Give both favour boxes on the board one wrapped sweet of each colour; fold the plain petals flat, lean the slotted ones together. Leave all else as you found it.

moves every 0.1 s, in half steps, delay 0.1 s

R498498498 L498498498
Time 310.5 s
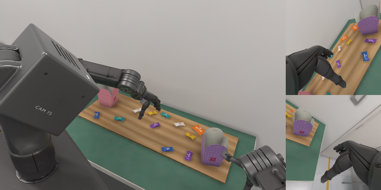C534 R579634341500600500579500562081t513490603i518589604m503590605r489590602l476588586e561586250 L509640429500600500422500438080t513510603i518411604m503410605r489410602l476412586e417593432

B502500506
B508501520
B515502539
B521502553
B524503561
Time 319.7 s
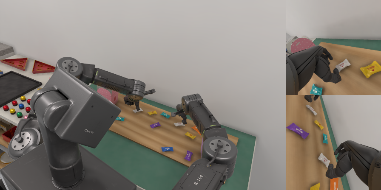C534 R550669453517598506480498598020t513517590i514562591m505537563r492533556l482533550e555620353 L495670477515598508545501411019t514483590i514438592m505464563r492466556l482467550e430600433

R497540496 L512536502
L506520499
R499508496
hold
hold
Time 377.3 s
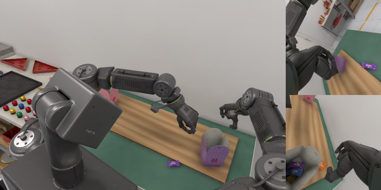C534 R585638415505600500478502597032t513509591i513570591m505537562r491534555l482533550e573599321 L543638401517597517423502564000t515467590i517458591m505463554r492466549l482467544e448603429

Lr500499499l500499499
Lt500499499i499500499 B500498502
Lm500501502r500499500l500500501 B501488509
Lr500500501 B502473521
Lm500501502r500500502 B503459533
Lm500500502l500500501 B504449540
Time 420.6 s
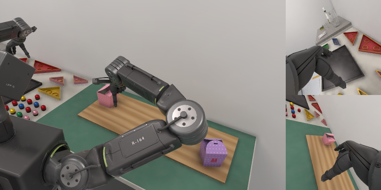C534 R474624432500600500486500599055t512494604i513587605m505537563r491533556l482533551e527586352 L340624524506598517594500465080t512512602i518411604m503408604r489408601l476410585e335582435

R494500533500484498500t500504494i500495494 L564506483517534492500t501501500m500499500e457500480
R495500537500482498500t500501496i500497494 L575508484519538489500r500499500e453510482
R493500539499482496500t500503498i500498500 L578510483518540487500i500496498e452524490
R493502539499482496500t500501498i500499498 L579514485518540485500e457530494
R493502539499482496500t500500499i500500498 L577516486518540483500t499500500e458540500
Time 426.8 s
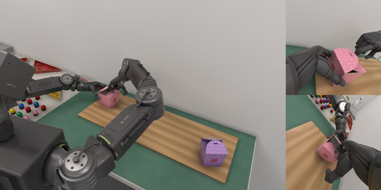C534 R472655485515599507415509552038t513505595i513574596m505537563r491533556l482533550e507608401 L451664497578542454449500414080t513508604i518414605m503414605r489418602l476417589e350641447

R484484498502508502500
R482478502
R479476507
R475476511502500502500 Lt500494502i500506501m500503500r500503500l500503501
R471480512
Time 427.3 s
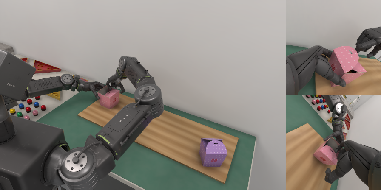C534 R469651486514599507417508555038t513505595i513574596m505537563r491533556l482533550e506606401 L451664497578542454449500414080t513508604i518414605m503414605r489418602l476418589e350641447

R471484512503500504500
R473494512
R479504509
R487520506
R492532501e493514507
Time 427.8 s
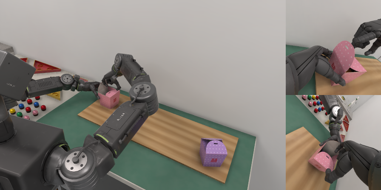C534 R463650489512599508417506555038t513505595i513574596m505537563r491533556l482533550e502606404 L451664497578542454449499414078t513507604i518416605m503417605r489421602l476421590e350641447

R496542499e497518506
R498544498e499520504
R500542498500498502500e500522502
R501536496e501522504
R501528496
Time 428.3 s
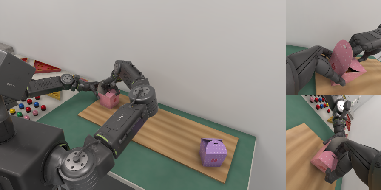C534 R462660490512599509416505554038t513505595i513574596m505537563r491533556l482533550e502610405 L451664497578542454449499414078t513507604i518416605m503417605r489421602l476421590e350641447

R499520496
R500510498
hold
hold
hold
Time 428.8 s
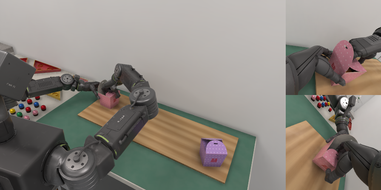C534 R462662490511599508416505554038t513505595i513574596m505537562r491533556l482533550e502611405 L451664497578542454449499414078t513507604i518416605m503417605r489421602l476421590e350641447

hold
R507500493500502500500
R513498490
R518496487
R515492490 Lt499495501i500505501m500501500r500501500
R511488492
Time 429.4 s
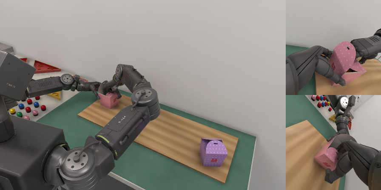C534 R465662488511599508417505555038t513505595i513575596m505537562r491533556l482533550e504611404 L451664497578542454449499414077t513507604i518416605m503417605r489421602l476421590e350641447

R505482495
R499478496i499498500
R498474498
R498470498
R500468498i500498500
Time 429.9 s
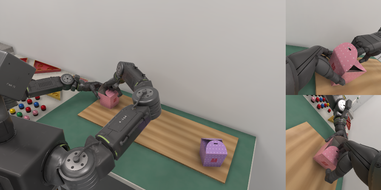C534 R465658488512599508417505555038t513505595i512574596m505537562r491533556l482533550e504610403 L451664497578542454449499414076t512506604i518417606m504417605r489421602l476421590e350641447

R501468496 Lt500497501i500504501
R505468493
R507470491i500501500
R509472491 Lt500495501
R509478491
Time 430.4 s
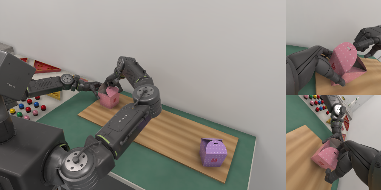C534 R466652488512599508417505555037t513505595i512573596m505537562r491533556l482533550e504607402 L451664497578542454449500414078t512507604i518417606m504417605r489421602l476421590e350641447

R509482493
Re498490498 Li499505501
Li499504500
Lt500497501
Li500503500
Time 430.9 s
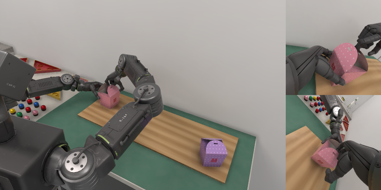C534 R468649487512599508417505555038t513505595i512574596m505537562r491533556l482533550e505605401 L451664497578542454449500414076t512506604i517417605m503417605r489421602l476421590e350641447

Lt500498501i500502501
Li500501501m500499500
Li500502501m499500500
Lt500495502i500504501m500501500
Li500505501
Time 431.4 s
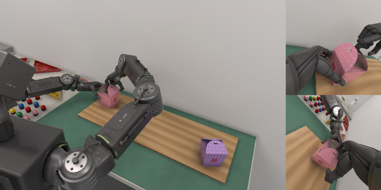C534 R468649487512599508417505555038t513505595i512574596m505537562r491533556l482533550e505605401 L451664497578542454449500414078t512507604i517416605m503417605r489421602l476421590e350641447

Lt500494501
hold
R505496495
R513490490
R522484483502498500500 Lt501497501
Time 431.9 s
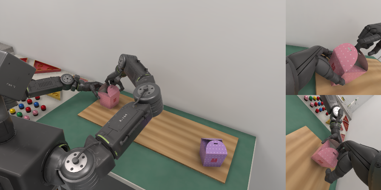C534 R468649487512599508417505555038t513505595i512574596m505537562r491533556l482533550e505605401 L451664497578542454449500414076t512506604i518417606m503417605r489421602l476421590e350641447

R529480478 Lt500498501i500503500
R533482475 Lt500499501i500502500m500499500
R537488475
R535494475 Lt500496501m500499500
R531500478 Li500503501m500501500
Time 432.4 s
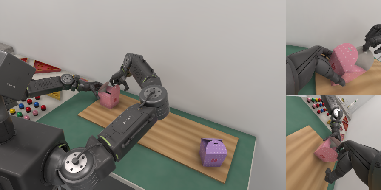C534 R475646482512599509416505554038t513505595i512574596m505537562r491533556l482533550e510604397 L451664497578542454449500414078t512507604i518417605m503417605r489421602l476421590e350641447

R524504481
R516504486 Lt500496501i500504501r500501500l500501501
Lt500495501i500505501m500501500
R503500495 Lt500494501m500502500
hold
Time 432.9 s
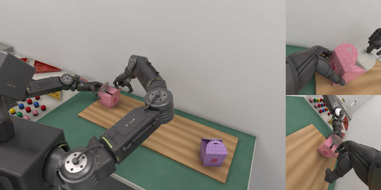C534 R479647480511599509416505554038t513505595i512574596m505537562r491533556l482533550e514605393 L451664497578542454449500414076t512506604i518417605m503417605r490422602l476421590e350641447

Lt500496501i500504501m500501500
Lt500498501i500503500
Li500502500
Lt501498501m500499500
hold
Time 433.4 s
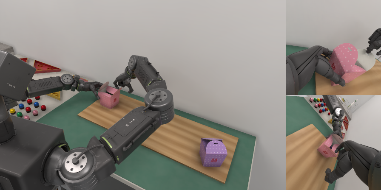C534 R479647480512599509416505554038t513505595i512574596m505537562r491533556l482533550e514605393 L451664497578542454449500414077t512507604i518417605m503418605r490422602l476422590e350641447

Lt500495501i500503501m500501500
Lt500493502i500504501
hold
Lt500495501
hold
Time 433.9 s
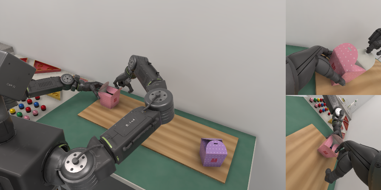C534 R479647480512599509416505554038t513505595i512574596m505537562r491533556l482533550e514605393 L451664497578542454449500414077t513506605i518417605m503417605r490422602l476422590e350641447

Li500505501
Lt500496501i500504501
Lt500497501i500503501
Lt500498500
Li500502500
Lt500495501i500504500
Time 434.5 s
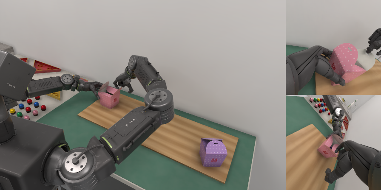C534 R479647480512599509416505554038t513505595i512574596m505537562r491533556l482533550e514605393 L451664497578542454449500414076t513507604i518417605m503418605r490422602l476422590e350641447

Lt500496501
Lt500497501i500502501
Lt500498501
R494498501
R483494506 Li500502500m500499500
R472490514 Lt500495501i500503500m500500501
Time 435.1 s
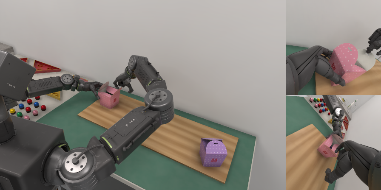C534 R479647480512599509416505554038t513505595i512574596m505537562r491533556l482533550e513605394 L451664497578542454449500414078t512508604i518417606m503418605r490422602l476422590e350641447

R461484522 Lt500493501i500504500m500501500
R459482522500504500500e464486529
R464478517500512500500 Lt500495501i500504501
R473478510498524500500 Lt500498501i500503501
R480480505498534500500
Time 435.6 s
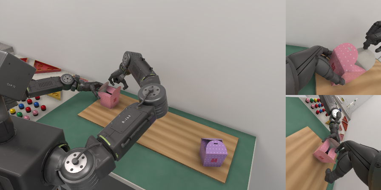C534 R472644484512599508417505556038t513505595i512574596m505537562r491533556l482533550e508603398 L451664497578542454449499414075t512505604i518417605m503418605r490422602l476422590e350641447

R482486502498540502500 Lt500498501i500502501
R482488500500542502500 Lm500499500
R482490500500544502500 Lt500496501i500503501m500500501
R482490500500544502500e482464500 Lt500494501i500505500m500501500
R482492500498546502500e476464501 Li500505501m500502500
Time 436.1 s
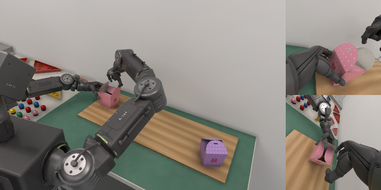C534 R468641485513599504437505577038t513505595i512574596m505537562r491533556l482533550e506596397 L451664497578542454449500414078t512507604i518416605m503417605r490422602l476422590e350641447

R480494501498544502500e472464504
R480494501498544502500 Li500503501
R480494501500544502500 Lt501497501
R480496501500546502500 Lt501498501i500502500
R480498499501546504500 Lm499500500
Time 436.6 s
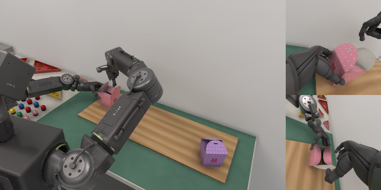C534 R464640486511599498465505594038t513505595i512574596m505537562r491533556l482533550e501588397 L451664497578542454449500414076t512506604i518417606m503418605r490422602l476422590e350641447

R480498499501544504500 Lt500498501m500499500
R480498499501544504500e455474510
R480500499500544502500 Lt499495501i500503501m500501500
R480502501500544502500 Lt500493502i500504501
R480504499500544502500e464498519
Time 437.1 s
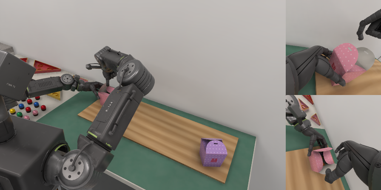C534 R459640486507600495498505600038t513505595i512574596m505537562r491533556l482533550e493582399 L451664497578542454449499414077t513507604i518417605m503417605r490422602l476422590e350641447

R482504500500544502500e473510522 Lt500495501
R484508498500542502500e479520523 Li500505501
R490508499500536502500e487524522 Lm500502500
R494508497500526502500e492522517
R497504496 Lt500497501i500504501m500501500
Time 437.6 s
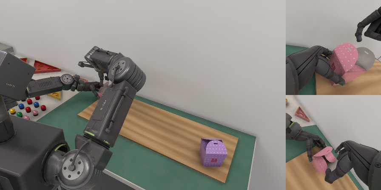C534 R456641486504600493530505595038t513505595i512574596m505537562r491533556l482533550e487583402 L451664497578542454449500414076t512506605i518417605m503418605r490422602l476422590e350641447

Li500503501
Lt501498500i500502500
Lt501496501i500503500
Lt501494501i500504500
R498506498496500503500 Lt500496501i500503501
